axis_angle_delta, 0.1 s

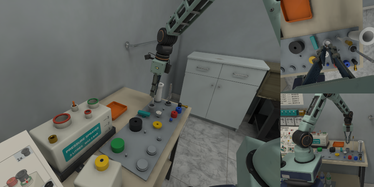R 483 -278 898, 14 0 -99, 9 -100 1, 13. Base. Camera 224 315 1232, 44 -76 -47, -86 -51 3

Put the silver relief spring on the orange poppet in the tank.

position: 2.7 4.7 2.7; rotation: 0.30 0.33 0.89 1.1; gripper: 1.0
base: 0.0 0.0 0.0
